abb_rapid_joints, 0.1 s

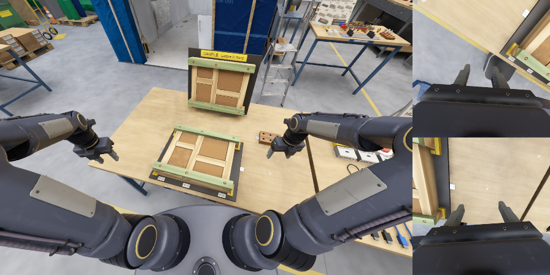R joints 17 15 0 113 -26 50 0, 382 -340 192, 0 0 -100, 0 -100 0, 80. L joints -6 8 -40 108 -14 55 -14, 341 421 232, 0 0 -100, 20 -98 0, 51. Torso joints 588. Base. Head 0 53. Camera 47 0 774, 61 0 -80, 0 -100 0
T_ROB_R: MoveAbsJ [16.8,14.7,0.0,112.5,-25.8,49.6,-0.5], vmax, fine, tool0;
T_ROB_R: g_MoveTo 80.2;
T_ROB_L: MoveAbsJ [-6.2,8.5,-39.7,108.2,-13.9,55.1,-14.0], vmax, fine, tool0;
T_ROB_L: g_MoveTo 51.4;
Set_torso [587.8];
Set_base [0.0,0.0,0.0];
Set_head [0.0,52.6];

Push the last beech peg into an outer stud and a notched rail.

Stop;
